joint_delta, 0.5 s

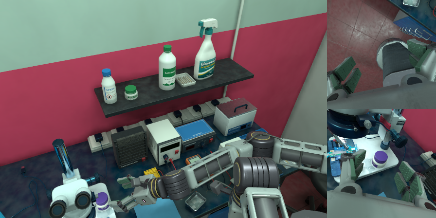R joints 78 13 -73 73 -153 61 -124, 827 41 114, 85 14 -51, 16 -99 1, 79. L joints 121 39 -91 109 -61 99 -108, 446 87 233, 0 0 -100, 0 -100 0, 112. Torso joints 125. Camera 520 442 882, 27 -74 -62, -94 -34 1

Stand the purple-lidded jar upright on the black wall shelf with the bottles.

R522410454287535376471500 L500500500501500500500500
